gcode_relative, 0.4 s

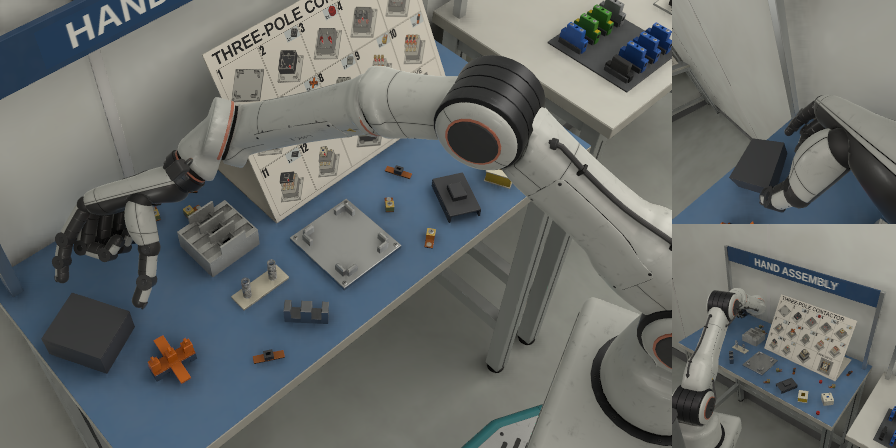R 823 203 76, -9 70 -71, 99 12 0, 72, tips 21 3 176, 21 130 178, 9 62 106, -14 57 94, -30 55 84. Base. Camera 198 679 1115, 28 -55 -79, -89 -45 0

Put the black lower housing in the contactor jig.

G91 G1 X-0.9 Y6.9 Z-2.7 A0.0 B0.0 C0.0 S71.9
